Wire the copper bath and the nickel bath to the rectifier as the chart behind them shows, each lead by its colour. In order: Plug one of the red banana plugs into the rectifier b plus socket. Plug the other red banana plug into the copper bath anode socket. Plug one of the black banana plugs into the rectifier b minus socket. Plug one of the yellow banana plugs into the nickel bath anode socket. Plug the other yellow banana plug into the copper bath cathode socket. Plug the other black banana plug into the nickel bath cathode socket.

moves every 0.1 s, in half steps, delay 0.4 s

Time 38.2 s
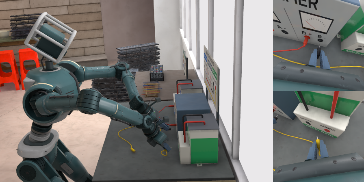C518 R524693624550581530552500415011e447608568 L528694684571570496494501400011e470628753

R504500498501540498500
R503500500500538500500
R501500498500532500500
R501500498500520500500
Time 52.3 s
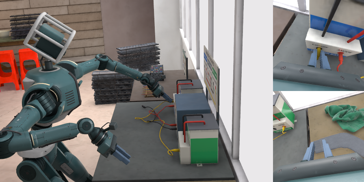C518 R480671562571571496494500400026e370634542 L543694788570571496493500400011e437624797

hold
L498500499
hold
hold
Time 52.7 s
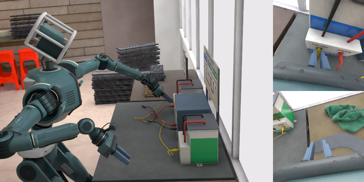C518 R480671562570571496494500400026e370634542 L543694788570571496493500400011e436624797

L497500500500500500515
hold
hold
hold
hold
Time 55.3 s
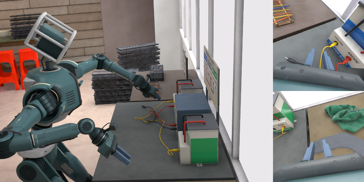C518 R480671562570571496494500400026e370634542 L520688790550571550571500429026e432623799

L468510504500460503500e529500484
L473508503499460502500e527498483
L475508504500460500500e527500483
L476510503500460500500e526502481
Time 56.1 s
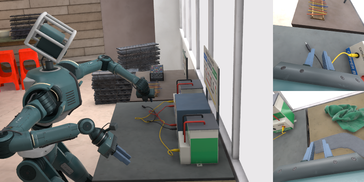C518 R480671562570571496494500400026e370634542 L506692792515571569598500479026e441624794

L490504503500460500500
L493504503500460500500
L496504499500462500500
L497502500500466500500
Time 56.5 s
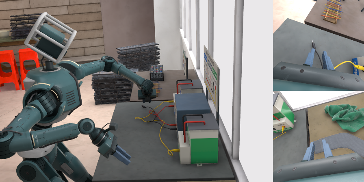C518 R480671562570571496494500400026e370634542 L503693792495571571600500507026e446625790

L498500499500474500500
L500500500500486500500
L500500500500494500500
hold
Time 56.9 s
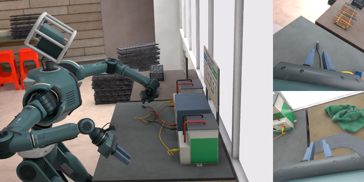C518 R480671562570571496494500400026e370634542 L502694792475570567594500535026e451628785

hold
L495508514500500500494
L492516529
L488526538
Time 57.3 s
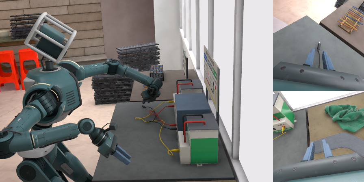C518 R480671562570571496494500400026e370634542 L502694793469570564590500544026e454629783

L488532538498498499500
L489534529
L493530520
L497524510
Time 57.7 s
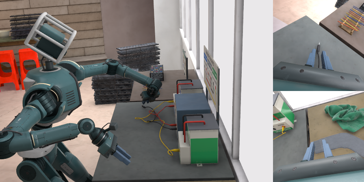C518 R480671562570571496494500400026e370634542 L501696796469570564590500544020e453629783

L499516504
L500508500
hold
hold
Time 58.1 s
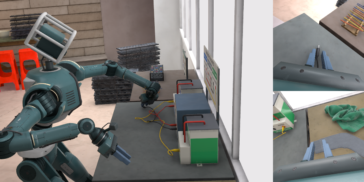C518 R480671562570571496494500400026e370634542 L499702802468571563589500545020e451632785

hold
hold
hold
L500498500
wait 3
L500500500500500500480
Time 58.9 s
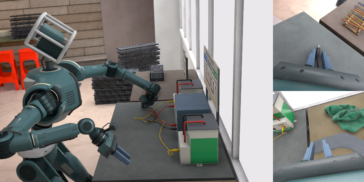C518 R480671562570571496494500400026e370634542 L499704802468571563589500545020e451633785

hold
hold
hold
L499490494500502500500
L499474484500506500500
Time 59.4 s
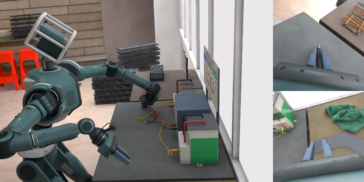C518 R480671562570571496494500400026e370634542 L499704802468571563589500545012e451633785

L501460461500514500500
L502454435500524500500e500468503
L502458411500534500500e504472498
L501466400500538500500e513480489
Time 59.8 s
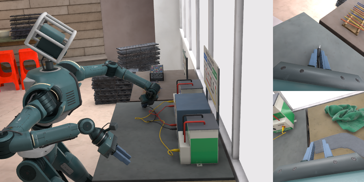C518 R480671562570571496494500400026e370634542 L499702801469571563590500544011e451632785

L501476392500538500500
L502478391500538500500
L503482389500538500500
L505486390500538500500
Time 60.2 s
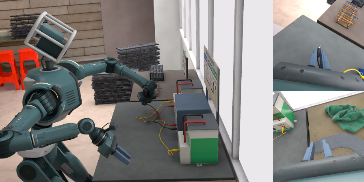C518 R480671562570571496494500400026e370634542 L499694786482571568597500526011e450627786

Re500502500 L505488390500538500500e539482449
L505490390499538502500e541470439
L506492389500538500500
L506494389500538500500
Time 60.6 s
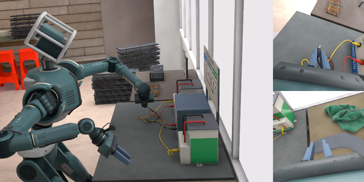C518 R480671562570571496494500400026e370634542 L500690764502571570600499498011e455625782

L507494387500538500500
L507496387500538500500
L510498387500538500500
L510498389500538500500
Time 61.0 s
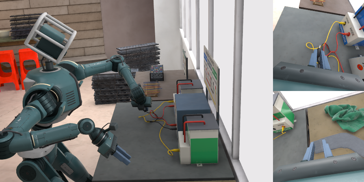C518 R480671562570571496494500400026e370635542 L501688741521571568596499471011e463621770

L510500389499538502500e519492425
L510500387500540500500
L513500386498540499500
L514504387498538499500
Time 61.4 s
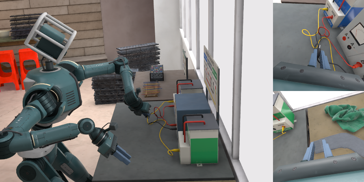C518 R480671562570571496494500400026e370634542 L503687717538571560584500446011e469621755

L517504387500538500500
L517506387500540500500
L520506389498540499500
L525508390498538499500
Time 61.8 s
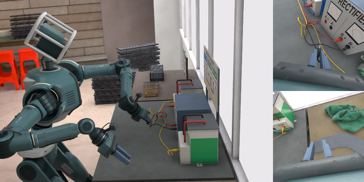C518 R480671562570571496494500400026e370634542 L506687694553571547566500425011e473621740

L529510391500538500500
L535512392500540500500
L541514404497540500500
L547516421497540500500e493510468
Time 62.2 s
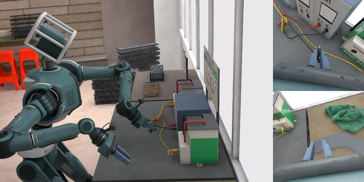C518 R480671562570571496494500400026e370634542 L510688671564571531543500410011e473622725

L547514445498538499500e497504490
L541508470498534499500
L531504488500526500500
L518502496500516500500
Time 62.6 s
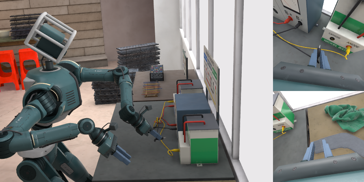C518 R480671562570571496494500400026e370634542 L518691650569571512517500401011e471625714

L508502499
hold
L502500501
hold
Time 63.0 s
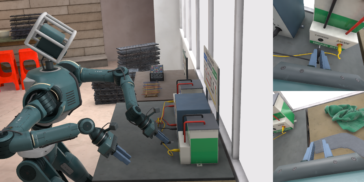C518 R480671562570571496494500400026e370634542 L525693644571571497495500400011e471626713

hold
L510502503499496502500
L519504504499492502500
L522502501
L518500498
L516498499
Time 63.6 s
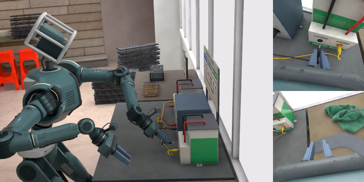C518 R480671562570571496494500400026e370634542 L526693644571571496494500400011e471626714

L513500499500498500500
L519500501501498498500
L525498503501498496500
L521498505
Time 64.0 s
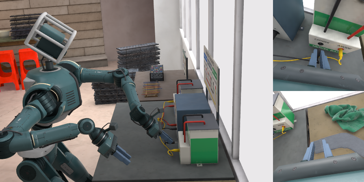C518 R480671562570571496494500400026e370634542 L530693644570571498498499400011e471627712

hold
hold
L527496510501496496500
L542494513500496493500
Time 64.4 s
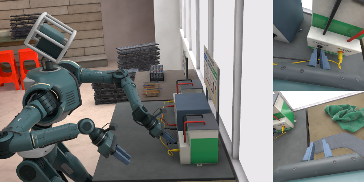C518 R480671562570571496494500400026e370634542 L533693644570571498498499400011e471628711

L544494514501494491500
L546494515
hold
L543496516
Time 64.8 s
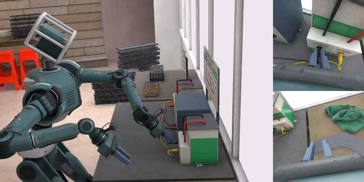C518 R480671562571571496494500400026e370634542 L534693644570571498498499400011e470628711

L526498509499498492500
L512500501499500494500
L504500498500500497500
L500500497501500498500
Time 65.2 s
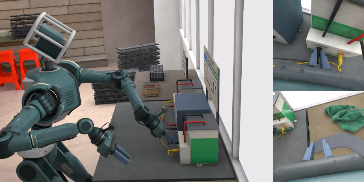C518 R480671562571571496494500400026e370634542 L534693644570572499498500400011e470629710

L500500497
hold
hold
L500500497500500500515
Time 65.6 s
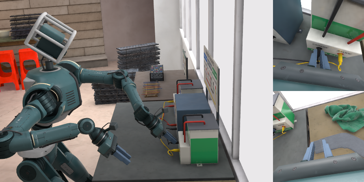C518 R481671562571571496494500400026e370634542 L534693644570572498498499400011e471629710

hold
hold
hold
L493494500
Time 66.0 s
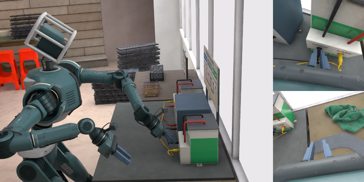C518 R481671562570571496494500400026e370634542 L534693644570571499498500400011e470629710

L484480501498502499500
L473462503498502499539
L464448506
L458442504500502500500e504452518
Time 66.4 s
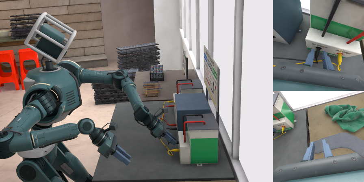C518 R480671562570571496494500400026e370634542 L534693643570571499498500400026e470629710

L459444505
L465452504
L473464503
L480472500500502500500
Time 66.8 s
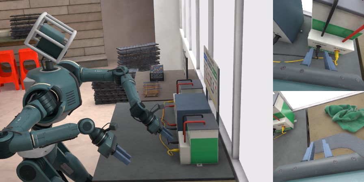C518 R480671562570571496494500400026e370634542 L529686644570571497497499400039e471624714

L487482501
L493490503
hold
hold
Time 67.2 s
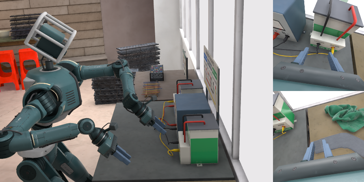C518 R480671562570571496494500400026e370634542 L521676644570571497496499400065e472616717

L500500500
hold
hold
hold
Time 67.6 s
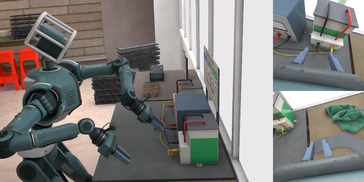C518 R480671562570571496494500400026e370634542 L520674645570571496495499400065e472614718

hold
hold
hold
hold
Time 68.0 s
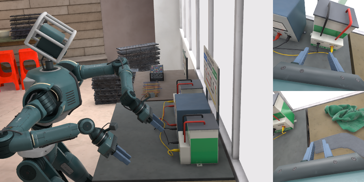C518 R480671562570571496494500400026e370634542 L520674645570571496495499400065e472614718

hold
hold
hold
hold
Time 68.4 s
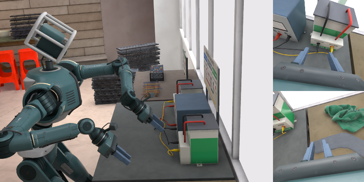C518 R480671562570571496494500400026e370634542 L520674645570571496495499400065e472614718

done
